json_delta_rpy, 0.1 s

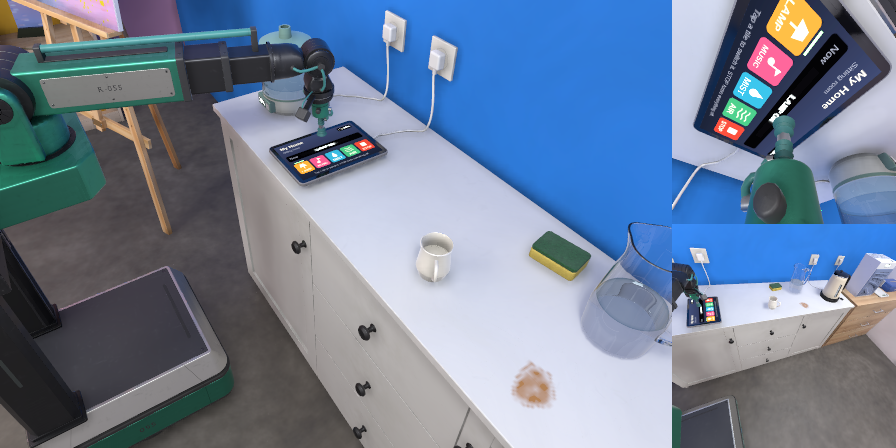R 637 -195 864, 3 -1 -100, -76 64 -3, 40. Camera 119 -1085 1535, 39 62 -69, 85 -53 0

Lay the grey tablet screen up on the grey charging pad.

{"arm": {"position": {"x": -11.7, "y": 4.4, "z": 15.3}, "rotation": {"roll": -1.1, "pitch": -3.0, "yaw": 0.0}}}
